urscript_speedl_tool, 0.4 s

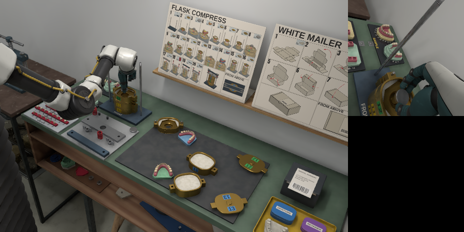R -181 807 1289, 0 100 0, -14 0 99, 27, tips 15 26 125, 24 67 125, 6 68 126, -10 42 60, -22 40 54. Base. Camera 934, 3 59 80, 100 -5 0

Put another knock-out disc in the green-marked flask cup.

speedl(in_tool([-0.002, 0.000, 0.012, 0.00, 0.00, 0.00]), a=5)
rq_move(223)
set_thumb([0.000, 0.000, 0.000])
set_index([0.000, 0.000, 0.000])
set_middle([0.000, 0.000, 0.000])
set_ring([0.000, 0.000, 0.000])
set_little([0.000, 0.000, 0.000])
set_base([0.000, 0.000, 0.000])
